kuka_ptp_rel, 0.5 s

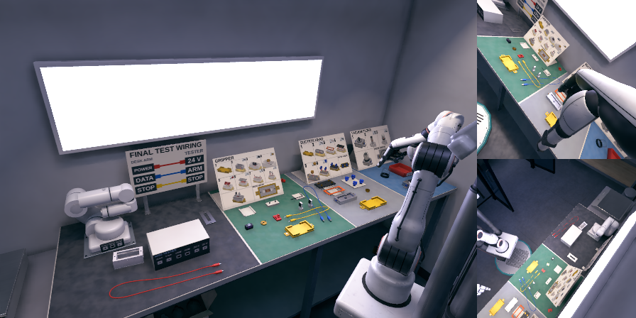R joints 89 2 89 3 107 -125, 198 -445 343, 0 0 -100, 100 0 0, 97, tips 21 -16 175, 22 143 178, 9 62 113, -15 57 99, -30 53 98. Torso joints 483. Base. Camera 27 937 921, 59 -69 -42, -76 -65 2

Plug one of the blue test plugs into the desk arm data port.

PTP_REL {A1 -2.85, A2 2.06, A3 -1.20, A4 -1.50, A5 2.86, A6 -3.18}
GRIP(80.6)
SET_thumb({thumb_x 0.3, thumb_y 12.5, thumb_z 1.1})
SET_index({index_x 0.2, index_y -16.7, index_z 2.1})
SET_middle({middle_x -0.2, middle_y 0.1, middle_z -6.5})
SET_ring({ring_x 0.9, ring_y 0.7, ring_z -0.9})
SET_little({little_x 0.6, little_y 1.4, little_z -4.7})
